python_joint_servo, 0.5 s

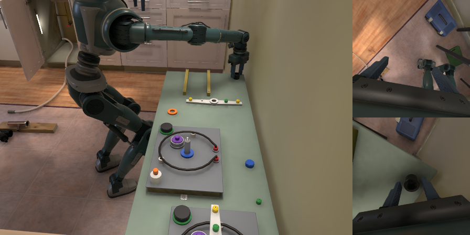R joints 85 24 -108 35 -76 75 92, 631 -313 26, 1 0 -100, 99 12 1, 50. L joints -17 113 25 106 113 -89 25, 387 402 250, 0 0 -100, 0 -100 0, 110. Torso joints 281. Base. Camera -341 -1345 741, 40 70 -59, 87 -50 0
right.servo_j([1.487, 0.424, -1.882, 0.603, -1.328, 1.308, 1.605])
right.gripper.move(0.050)
left.servo_j([-0.304, 1.978, 0.431, 1.857, 1.970, -1.554, 0.433])
left.gripper.move(0.110)
torso.move(0.281)
base.move(0.000, 0.000, 0.000)

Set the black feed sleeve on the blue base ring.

right.servo_j([1.487, 0.425, -1.882, 0.604, -1.328, 1.308, 1.606])
right.gripper.move(0.028)
